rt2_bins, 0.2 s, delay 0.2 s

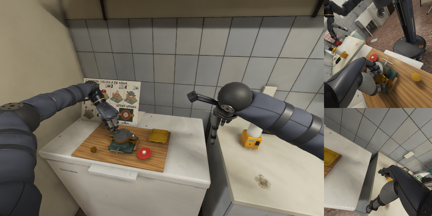R 560 5 222, 0 0 -100, 100 0 0, 96, tips 15 -12 123, 21 106 124, 4 106 125, -13 107 122, -28 104 102. L 495 491 118, 0 0 -100, 20 98 0, 29, tips 16 -25 125, 24 -69 125, 6 -69 125, -10 -41 66, -22 -39 59. Base. Camera 132 37 554, 78 35 -52, 40 -92 0

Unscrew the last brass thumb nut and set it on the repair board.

0 128 128 128 128 128 128 0 128 128 128 128 128 128 128 128 128 128 128 128 128 128 128 128 128 126 128 128 128 202 129 130 128 128 130 128 128 128 128 128 128 128 128 128 128 128 128 128
